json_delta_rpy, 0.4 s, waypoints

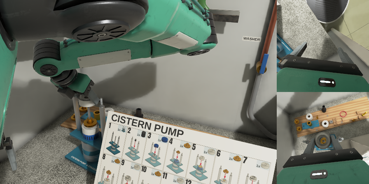R 464 -284 1041, 37 -44 -82, -76 -65 0, 56. L 347 3 942, 0 0 -100, 0 100 0, 110. Base. Camera -203 -198 1402, 83 -32 -46, -36 -93 0

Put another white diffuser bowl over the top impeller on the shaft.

{"right": {"position": {"x": 0.5, "y": 0.5, "z": -51.4}, "grip": 0.42}, "left": {"position": {"x": 0.2, "y": 0.0, "z": -0.1}, "rotation": {"roll": -0.1, "pitch": -0.1, "yaw": 0.0}}, "base": {"forward": 0.3, "left": -0.4, "turn_left": 0.0}}
